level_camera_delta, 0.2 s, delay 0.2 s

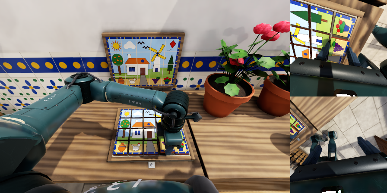R 367 215 64, 0 100 0, 93 0 -37, 110. L 83 442 233, 0 100 0, 2 0 -100, 51. Base. Head 22 41. Camera 1296, 0 66 75, 100 0 0

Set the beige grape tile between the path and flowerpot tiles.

R500500500 L499504501501500500492 B500500500
